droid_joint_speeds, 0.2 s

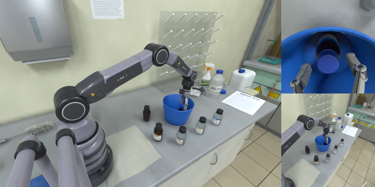R joints -4 67 60 0 53 32, 585 40 112, 0 0 -100, -46 -89 0, 59. Camera 24 -421 591, 42 75 -51, 87 -49 0

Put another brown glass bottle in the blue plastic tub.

[0.00, 0.00, 0.00, 0.00, 0.00, 0.00, 0.33]
